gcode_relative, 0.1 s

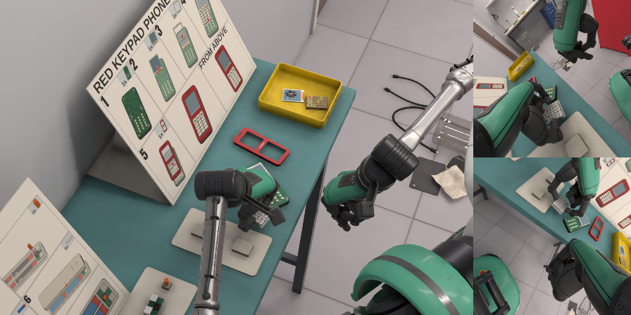R 314 48 11, -25 -13 -96, 86 44 -28, 0, tips 21 44 80, 17 48 125, 6 44 74, -10 40 66, -22 38 60. L 426 177 24, -1 0 -100, -31 95 1, 19, tips 17 -23 107, 17 -70 108, 6 -44 63, -10 -42 56, -22 -42 51. Base. Camera -148 690 1164, 49 -39 -78, -60 -80 2

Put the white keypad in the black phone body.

T2 G91 G1 X3.9 Y-7.9 Z-0.2 A0.0 B0.0 C-3.3 S3.0
